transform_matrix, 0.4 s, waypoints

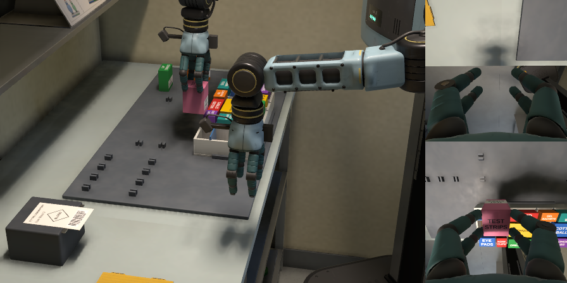R 531 -171 174, 2 0 -100, -50 -87 -1, 44, tips 19 -30 131, 19 30 131, -19 30 131, -19 -30 131. L 559 260 135, 0 0 -100, -51 -86 0, 49, tips 19 32 131, 19 -32 131, -19 -32 131, -19 32 131. Base. Camera 992 1365 810, -28 -85 -45, -95 31 0
right matrix: 0.868 -0.496 0.018 0.531 -0.496 -0.868 0.003 -0.171 0.014 -0.012 -1.000 0.174; gripper: 0.044; thumb: 0.019 -0.030 0.131; index: 0.019 0.030 0.131; middle: -0.019 0.030 0.131; ring: -0.019 -0.030 0.131
left matrix: 0.858 -0.513 -0.002 0.559 -0.513 -0.858 0.002 0.260 -0.003 0.000 -1.000 0.135; gripper: 0.049; thumb: 0.019 0.032 0.131; index: 0.019 -0.032 0.131; middle: -0.019 -0.032 0.131; ring: -0.019 0.032 0.131
base: 0.000 0.000 0.000

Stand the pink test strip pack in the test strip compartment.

right matrix: 0.868 -0.496 0.004 0.379 -0.496 -0.868 0.002 -0.268 0.002 -0.004 -1.000 0.168; gripper: 0.029; thumb: 0.019 -0.026 0.130; index: 0.019 0.023 0.129; middle: -0.019 0.024 0.130; ring: -0.019 -0.024 0.130
left matrix: 0.858 -0.513 -0.002 0.559 -0.513 -0.858 0.002 0.259 -0.002 -0.001 -1.000 0.135; gripper: 0.048; index: 0.019 -0.033 0.131
